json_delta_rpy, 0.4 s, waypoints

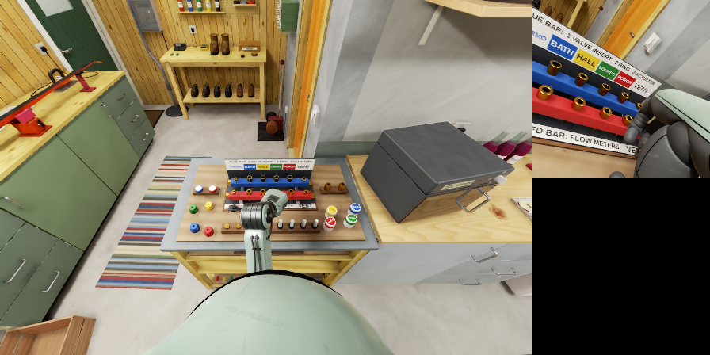R 521 35 1025, 13 -6 -99, 94 -33 14, 24, tips 22 26 129, 22 86 130, 8 53 90, -13 48 80. Base. Head 7 49. Camera 107 10 1704, 65 8 -75, 12 -99 0

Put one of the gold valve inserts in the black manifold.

{"arm": {"position": {"x": -30.0, "y": 159.5, "z": -27.8}, "rotation": {"roll": 1.7, "pitch": 3.6, "yaw": -2.6}, "thumb": {"thumb_x": 0.0, "thumb_y": -0.1, "thumb_z": 0.0}, "index": {"index_x": -0.3, "index_y": -0.5, "index_z": 0.2}, "middle": {"middle_x": -0.2, "middle_y": -0.2, "middle_z": 0.3}, "ring": {"ring_x": -0.1, "ring_y": 0.6, "ring_z": 0.3}}, "head": {"pan": -0.1, "tilt": 0.0}}
